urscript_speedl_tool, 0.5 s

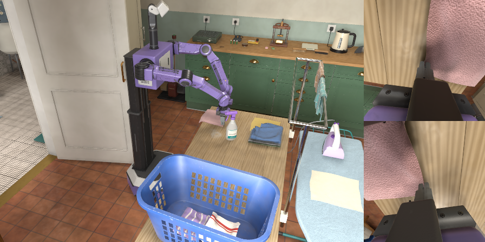R 300 1214 1922, 4 100 -1, 94 -4 -34, 3. L 339 1215 2064, 5 100 -2, -94 5 34, 3. Base. Camera 2032, 0 53 85, 100 1 0

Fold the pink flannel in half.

speedl(in_tool([-0.001, 0.005, -0.040, -0.17, 0.00, 0.00]), a=5) # right
rq_move(255) # right
speedl(in_tool([-0.001, 0.011, -0.042, 0.17, 0.01, -0.01]), a=5) # left
rq_move(251) # left
set_base([0.000, 0.000, 0.000])
